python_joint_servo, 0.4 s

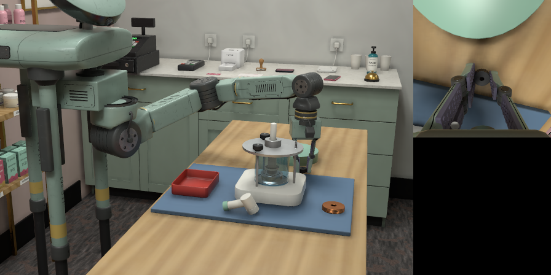R joints -64 101 80 88 79 100 48, 743 178 20, 0 0 -100, 96 27 0, 23. Torso joints 603. Base. Camera 879 -1408 564, -25 93 -28, 96 26 0
arm.servo_j([-1.121, 1.767, 1.401, 1.542, 1.376, 1.745, 0.842])
arm.gripper.move(0.023)
torso.move(0.603)
base.move(0.000, 0.000, 0.000)

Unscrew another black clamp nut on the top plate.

arm.servo_j([-1.121, 1.766, 1.402, 1.543, 1.377, 1.743, 0.842])
arm.gripper.move(0.033)
